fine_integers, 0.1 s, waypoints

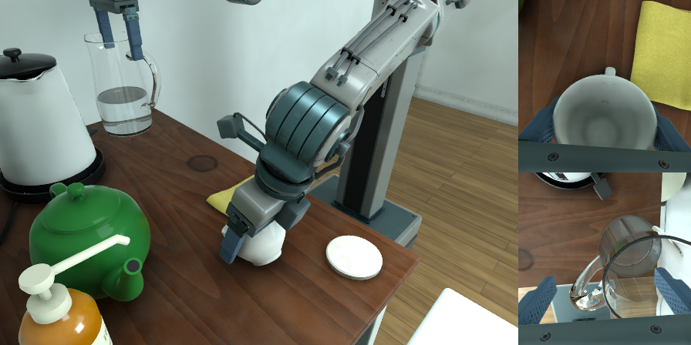R 657 -220 198, 0 0 -100, 0 -100 0, 110. L 728 237 35, 6 -33 -94, -100 -9 -3, 85. Camera 982 500 392, -59 -58 -56, -71 71 1
65668,-22027,19767,31408,16,-26,11000,72773,23667,3505,21385,-19693,4063,8548

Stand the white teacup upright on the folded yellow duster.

65725,-22025,19743,31409,18,-13,11000,72792,23649,3497,21406,-19716,4074,7997
